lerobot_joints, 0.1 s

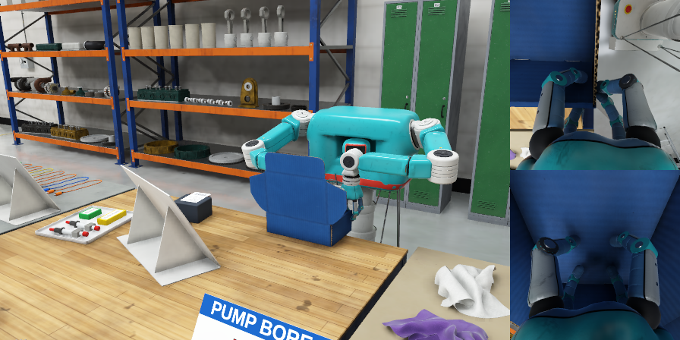R joints 72 27 -67 86 74 -90 114, 469 -66 816, 0 1 -100, 72 -69 -1, 59, tips 0 -36 123, 36 0 123, 0 36 123, -35 0 123. L joints 75 40 -70 112 -99 90 -48, 385 103 856, -1 0 -100, -69 -72 1, 11, tips 0 8 115, 23 0 121, 0 -17 120, -9 0 116. Torso joints 388. Base. Camera 1825 674 1454, -80 -54 -26, -56 83 -2
{"right_j1.pos": 72.3, "right_j2.pos": 27.3, "right_j3.pos": -66.6, "right_j4.pos": 86.4, "right_j5.pos": 74.0, "right_j6.pos": -90.4, "right_j7.pos": 114.5, "right_grip.pos": 47, "right_thumb_x.pos": 0.0, "right_thumb_y.pos": -35.7, "right_thumb_z.pos": 123.2, "right_index_x.pos": 36.1, "right_index_y.pos": 0.0, "right_index_z.pos": 122.8, "right_middle_x.pos": 0.0, "right_middle_y.pos": 36.5, "right_middle_z.pos": 123.2, "right_ring_x.pos": -35.0, "right_ring_y.pos": 0.0, "right_ring_z.pos": 123.1, "left_j1.pos": 75.3, "left_j2.pos": 40.0, "left_j3.pos": -70.2, "left_j4.pos": 112.5, "left_j5.pos": -98.6, "left_j6.pos": 90.5, "left_j7.pos": -47.7, "left_grip.pos": 9, "left_thumb_x.pos": 0.0, "left_thumb_y.pos": 8.3, "left_thumb_z.pos": 114.8, "left_index_x.pos": 23.2, "left_index_y.pos": 0.0, "left_index_z.pos": 121.5, "left_middle_x.pos": 0.0, "left_middle_y.pos": -16.6, "left_middle_z.pos": 120.0, "left_ring_x.pos": -8.6, "left_ring_y.pos": 0.0, "left_ring_z.pos": 116.2, "t1.pos": 388.4, "forward.pos": 0.0, "left.pos": 0.0, "turn_left.pos": 0.0}

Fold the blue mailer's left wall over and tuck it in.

{"right_j1.pos": 71.2, "right_j2.pos": 27.3, "right_j3.pos": -67.2, "right_j4.pos": 86.0, "right_j5.pos": 73.4, "right_j6.pos": -89.3, "right_j7.pos": 113.9, "right_grip.pos": 49, "right_thumb_x.pos": 0.0, "right_thumb_y.pos": -35.7, "right_thumb_z.pos": 123.6, "right_index_x.pos": 35.1, "right_index_y.pos": 0.0, "right_index_z.pos": 123.1, "right_middle_x.pos": 0.0, "right_middle_y.pos": 39.4, "right_middle_z.pos": 124.2, "right_ring_x.pos": -40.0, "right_ring_y.pos": 0.0, "right_ring_z.pos": 125.1, "left_j1.pos": 75.7, "left_j2.pos": 40.0, "left_j3.pos": -69.9, "left_j4.pos": 112.1, "left_j5.pos": -98.2, "left_j6.pos": 90.9, "left_j7.pos": -47.7, "left_grip.pos": 0, "left_thumb_x.pos": 0.0, "left_thumb_y.pos": 3.7, "left_thumb_z.pos": 111.3, "left_index_x.pos": -9.6, "left_index_y.pos": 0.0, "left_index_z.pos": 100.1, "left_middle_x.pos": 0.0, "left_middle_y.pos": 9.5, "left_middle_z.pos": 101.0, "left_ring_x.pos": 8.4, "left_ring_y.pos": 0.0, "left_ring_z.pos": 103.2, "t1.pos": 388.0, "forward.pos": 0.0, "left.pos": 0.0, "turn_left.pos": 0.0}
